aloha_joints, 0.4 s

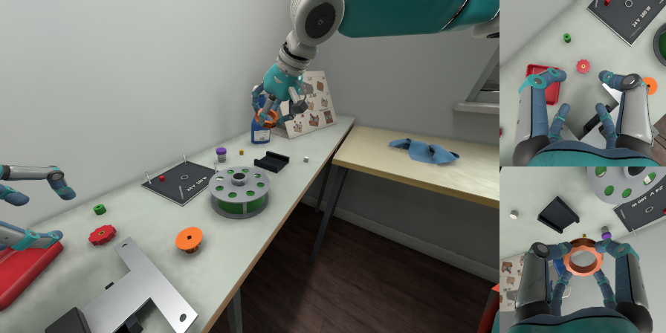R joints 58 73 -58 119 55 -74 34, 504 -324 1134, 54 -5 -84, 74 50 44, 48, tips 0 -30 123, 30 0 123, 0 31 122, -31 0 122. L joints 47 38 -53 123 -143 90 12, 439 112 1069, 48 -18 -86, 33 -87 37, 65, tips 0 39 123, 40 0 123, 0 -39 123, -39 0 124. Torso joints 619. Base. Head -32 30. Camera 153 -49 1238, 73 -46 -50, -53 -85 0
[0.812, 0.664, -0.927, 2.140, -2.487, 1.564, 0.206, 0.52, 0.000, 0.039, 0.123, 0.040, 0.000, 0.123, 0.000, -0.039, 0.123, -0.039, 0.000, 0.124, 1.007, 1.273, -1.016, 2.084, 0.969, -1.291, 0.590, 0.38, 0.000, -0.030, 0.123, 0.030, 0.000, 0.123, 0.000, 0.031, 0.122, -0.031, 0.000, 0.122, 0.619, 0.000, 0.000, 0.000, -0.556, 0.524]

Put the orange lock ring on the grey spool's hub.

[0.811, 0.666, -0.927, 2.144, -2.488, 1.565, 0.207, 0.52, 0.000, 0.039, 0.123, 0.040, 0.000, 0.123, 0.000, -0.040, 0.123, -0.039, 0.000, 0.124, 1.009, 1.273, -1.018, 2.086, 0.971, -1.293, 0.583, 0.26, 0.000, -0.003, 0.109, -0.007, 0.002, 0.102, -0.002, -0.007, 0.102, 0.006, 0.002, 0.101, 0.619, -0.001, -0.001, 0.020, -0.554, 0.524]
